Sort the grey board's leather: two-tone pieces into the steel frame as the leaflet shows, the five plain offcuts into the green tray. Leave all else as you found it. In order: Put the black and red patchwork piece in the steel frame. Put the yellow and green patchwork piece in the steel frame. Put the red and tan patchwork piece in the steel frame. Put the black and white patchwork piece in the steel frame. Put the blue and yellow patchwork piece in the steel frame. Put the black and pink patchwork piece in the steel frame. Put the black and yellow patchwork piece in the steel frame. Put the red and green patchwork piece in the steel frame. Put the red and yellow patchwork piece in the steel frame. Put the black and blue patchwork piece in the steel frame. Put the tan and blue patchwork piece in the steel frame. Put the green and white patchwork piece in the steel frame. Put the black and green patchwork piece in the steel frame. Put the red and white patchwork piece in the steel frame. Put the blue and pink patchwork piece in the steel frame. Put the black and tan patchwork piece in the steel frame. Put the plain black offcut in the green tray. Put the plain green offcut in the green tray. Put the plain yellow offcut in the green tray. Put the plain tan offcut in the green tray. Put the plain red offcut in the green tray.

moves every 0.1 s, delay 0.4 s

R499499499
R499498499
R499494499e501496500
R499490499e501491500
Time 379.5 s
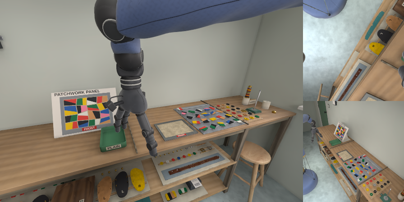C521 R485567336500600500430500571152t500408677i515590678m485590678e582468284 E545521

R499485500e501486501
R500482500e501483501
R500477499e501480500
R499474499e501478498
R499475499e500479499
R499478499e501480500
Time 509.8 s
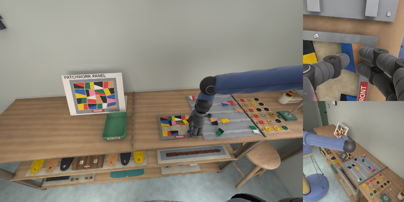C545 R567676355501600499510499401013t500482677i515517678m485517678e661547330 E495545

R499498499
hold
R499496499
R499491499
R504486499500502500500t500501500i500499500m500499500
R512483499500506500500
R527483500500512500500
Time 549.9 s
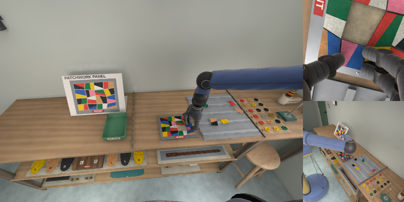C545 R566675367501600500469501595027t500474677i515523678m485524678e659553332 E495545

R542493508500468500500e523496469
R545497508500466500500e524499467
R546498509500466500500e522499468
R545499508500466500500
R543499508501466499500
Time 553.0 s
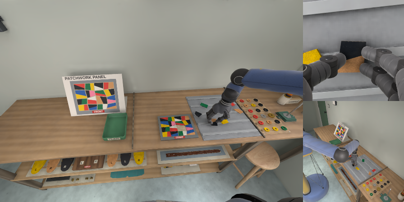C545 R611676376500600500400500508023t500476677i515522678m485521679e679550303 E495545

R500492499
R498487499500499500500
R492489498500494500500
R484495496500488500500
R471498494500478500500
R460499492500468500500e486498523
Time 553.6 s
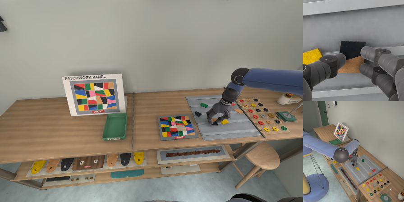C545 R611674376500600500400500508022t500476677i515521678m485521678e680549303 E495545

R453498490500463500500e482496528
R451498490500461500500e480497530
R450498490500460500500e478495532
R449499489500460500500
R450499489500461500500
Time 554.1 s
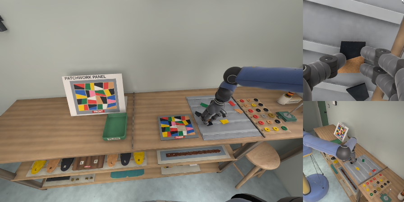C545 R597672373500600500405500468022t500476677i515521678m485521678e676547309 E495545

R450499489499460500500
R452501489499462501500e470497532
R456504491500466501500
R467505493500474501500
R480505495500484500500
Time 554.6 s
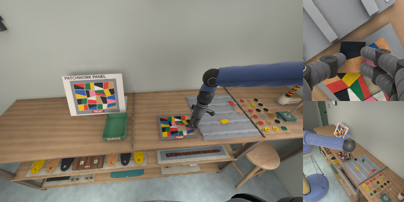C545 R570672368501600500454500411022t500476677i515521678m485521678e662545328 E495545

R491502497500493501500
R497499498500498501500
hold
hold
R499500499
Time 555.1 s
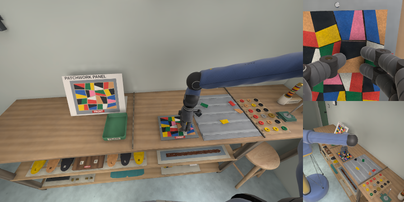C545 R553675364501600499502499400022t500476677i515521678m485521678e648545343 E495545

R500501499500499499500
R500501499
R500501499
R500502499
R499502499
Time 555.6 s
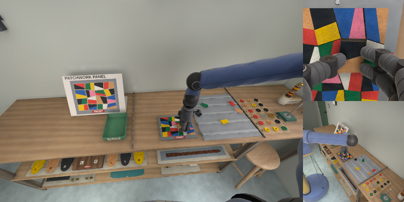C545 R553676364500600499503499400022t500476677i515521678m485521678e648546343 E495545

hold
hold
hold
Rt500510497i500492497m500493498
Rt500505498i500497498m500497499
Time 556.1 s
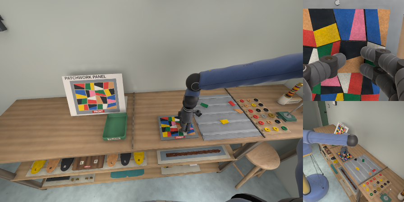C545 R553677364501600499503499400022t500476677i515521678m485521678e647546343 E495545

Rt500499500i500502500m500502500
Rt500497500i500504500m500504500
Ri500504500
hold
hold
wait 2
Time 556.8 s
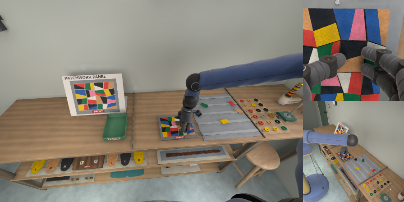C545 R553677364501600499503499400026t500475677i515523678m485523678e647546343 E495545

hold
R499496499
R499491499
R503486501501498500500t500499500i500501500m500501500
R509483506501495500500
R520482516500489500500e515488485
R532485527500482500500e520488480
R541490535500478500500e523493477
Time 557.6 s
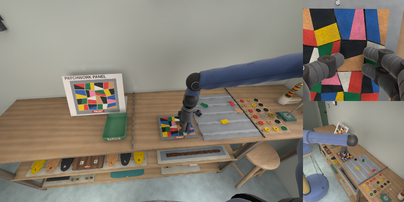C545 R553676364501600499503499400029t500473677i515525678m485525678e647546343 E495545

R545495538500476500500e519497480
R546498539501474500500e515498483
R543498536501475499500
R536498529501480499500
R524498520501486500500
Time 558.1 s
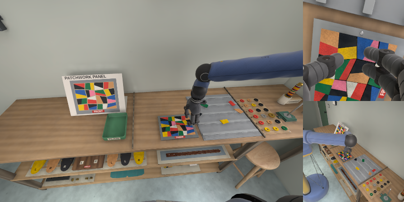C545 R566668376500600499528499404031t500473677i515526678m485526678e656540335 E495545

R513499510501493500500
R505498504501497499500
hold
hold
hold
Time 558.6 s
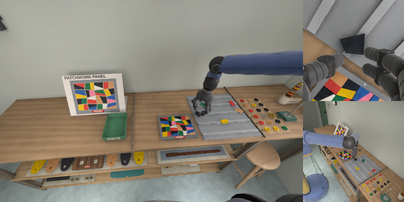C545 R587668393499600499564500423031t500472677i515526678m485526678e662538328 E495545

R500505499
R500511500
R500514500
R500513500
R500509499
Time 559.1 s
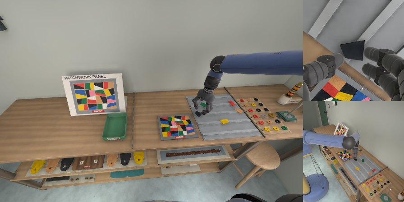C545 R589668394500600500566500425031t500472677i515526678m485526678e662538328 E495545

R499505499e500502501
R499501499e499500501
R499499499
hold
Rt500505500i500496500m500496500
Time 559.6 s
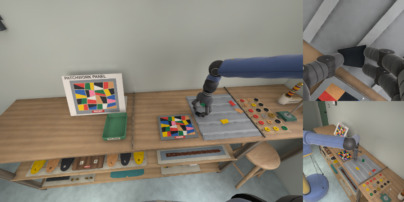C545 R589675395500600499566500425031t500472677i515526678m485526678e661542329 E495545

Ri500495500m500495500
Rt500505500i500495500m500495500
Rt500505500i500495500m500495500
Rt500503499i500498499m500498499
Rt500507497i500495498m500496498
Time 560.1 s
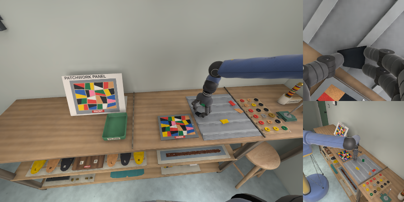C545 R589676395500600500566500425030t500473677i515526678m485526678e661541329 E495545

Rt500510496i500493497m500493497
Rt500511496i500492497m500492497
hold
hold
R499492499
R498485499
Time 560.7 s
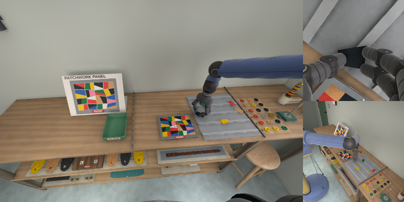C545 R589675395500600500566500425024t500476677i515523678m485523678e661541329 E495545

R490481497501501500500
R480481494500502500500
R463481490500504500500
R446482488500507500500e476492524
R436489485499508500500e467493532
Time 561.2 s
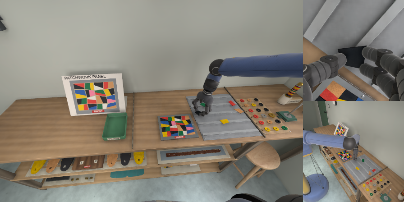C545 R588672395500600500566500425023t500477677i515523678m485522678e661540329 E495545

R434496484499508500500e463499534
R434499484500508500500e460503534
R433498484500508500500e457504534
R433498483499508501500e456505532
R433499483500508501500e452505531
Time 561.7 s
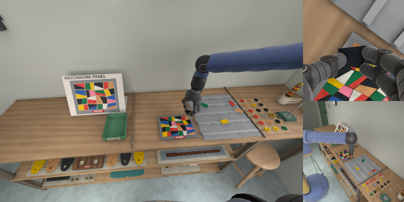C545 R563665389500600500557500418023t500477677i515523678m485521677e651536338 E495545

R433499484500508501500e448505530
R432499484500508501500
R433499483500508500500
R434498484500508500500e443507523
R434499484500508501500e442506519
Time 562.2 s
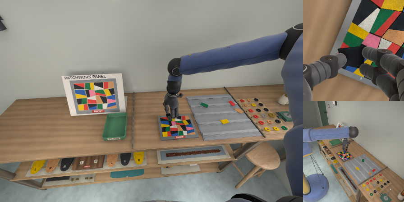C545 R527664380500600500543500410023t500477677i515523678m485521677e626537357 E495545

R433499483500507501500e442508517
R434498483500507501500e441509514
R433498484500508501500e437508510
R433500483500508500500e438510508
R434499484500508500500e436505504
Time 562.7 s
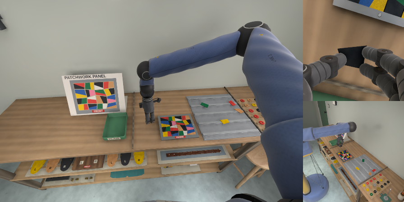C545 R491664372500600500529500404023t500477677i515523678m485521677e594538371 E495545

R437497485500508501500e435487499
R443500485500507501500e441488496
R457498490501505501500e456488495
R474499493500503501500e472486495
R488498497e488489497
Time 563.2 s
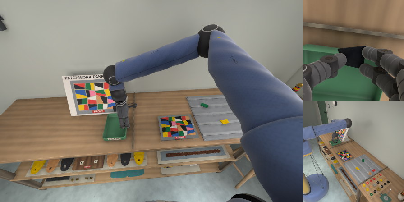C545 R452665363501600499512499401023t500477677i515523678m485521677e551540376 E495545

hold
hold
hold
hold
hold
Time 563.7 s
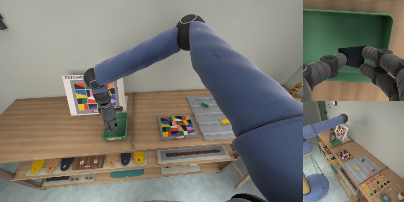C545 R439664360500600500507500400023t500477677i515523678m485521677e536534374 E495545

R499505498
R499513499
R499519499
R500521499
R500520499
R499516500
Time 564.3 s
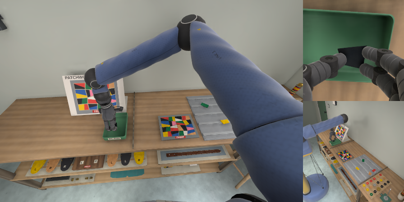C545 R439665360500600500507500400023t500477677i515523678m485521677e537535374 E495545

R499510499501500500500
R500506499m500494498
Rt500507497i500494498m500496499
Rt500501499i500499499m500501500
R499499499t500496500i500502500m500504501
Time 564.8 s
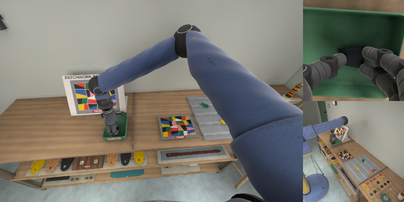C545 R439676360500600499507499400023t500477677i515523678m485521677e535542375 E495545

Ri500503500m500505500
Rt500495500
Rt500498500m500502500
hold
hold
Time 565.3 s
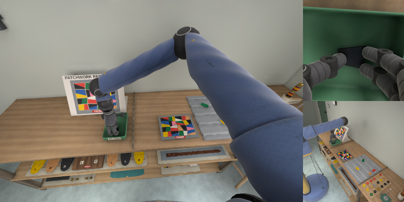C545 R439678360500600500507500400024t500477676i515523678m485522678e535544375 E495545

R499491499
R499483499
R500480499
R500481498e502486499
R499481499
R500482500t500504500i500496500m500496500
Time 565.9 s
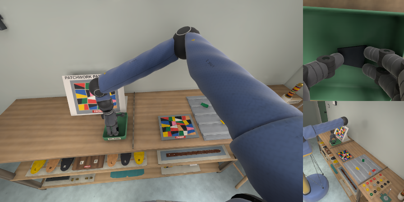C545 R439676360500600500507500400031t500472676i515526678m485526678e535543375 E495545

R507488502500501499500i500495500m500495500
R517495505500502499500t500505500i500495500
R534499510500504500500t500501500i500499500m500499500
R549499516500506500500t500504499i500497499m500497499
R558499518499507500500t500501500i500499500m500499500e558498502
